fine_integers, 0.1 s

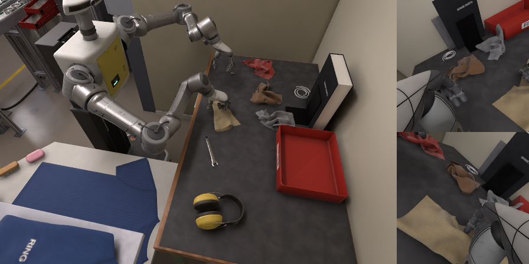R 647 20 944, -1 0 -100, 95 32 -1, 38, tips 13 13 128, 17 88 129, 7 47 80, -11 44 71. L 626 226 1052, -7 -15 -99, -99 -9 9, 54, tips 13 -16 134, 25 -86 135, 7 -86 135, -11 -86 132. Base. Camera 727 -835 1820, -14 61 -78, 98 21 -1
64684,2018,94377,-18211,-25477,61,3801,1307,1337,12773,1671,8828,12880,665,4688,8014,-1052,4350,7118,62550,22568,105196,22083,-20015,701,5393,1290,-1583,13375,2492,-8589,13526,698,-8604,13506,-1131,-8640,13170,0,0,0

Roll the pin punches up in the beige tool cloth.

64771,2018,94111,-18211,-25477,61,3815,1253,1343,12810,1677,8818,12885,666,4699,8053,-1037,4333,7149,62557,22568,105192,22084,-20014,699,5440,1259,-1588,13407,2489,-8534,13526,694,-8536,13501,-1127,-8585,13170,-17,-1,0
